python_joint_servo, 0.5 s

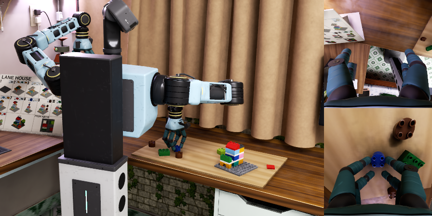R joints 80 40 -100 107 -102 77 98, 424 -123 781, 0 0 -100, -88 47 0, 27, tips 19 -21 132, 19 22 132, -19 16 130, -19 -16 130. L joints 126 63 -100 91 108 -112 120, 452 350 1105, 0 0 -100, 0 -100 0, 112, tips 19 66 131, 19 -66 131, -19 -66 131, -19 66 131. Torso joints 632. Base. Camera -1283 -651 1453, 91 32 -27, 33 -94 1
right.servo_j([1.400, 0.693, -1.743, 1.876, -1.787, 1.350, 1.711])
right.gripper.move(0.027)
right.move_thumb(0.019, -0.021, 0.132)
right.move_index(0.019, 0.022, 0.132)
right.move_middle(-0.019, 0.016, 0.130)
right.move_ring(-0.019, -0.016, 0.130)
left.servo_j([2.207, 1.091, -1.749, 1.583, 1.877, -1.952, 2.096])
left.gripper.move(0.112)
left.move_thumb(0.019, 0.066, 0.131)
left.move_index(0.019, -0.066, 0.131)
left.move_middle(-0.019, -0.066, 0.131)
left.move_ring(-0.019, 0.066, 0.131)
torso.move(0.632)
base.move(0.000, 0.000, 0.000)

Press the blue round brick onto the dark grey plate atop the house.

right.servo_j([1.447, 0.738, -1.706, 1.928, -1.736, 1.404, 1.746])
right.gripper.move(0.010)
right.move_thumb(0.019, 0.005, 0.119)
right.move_index(0.019, -0.016, 0.112)
right.move_middle(-0.019, -0.013, 0.114)
right.move_ring(-0.019, 0.013, 0.114)
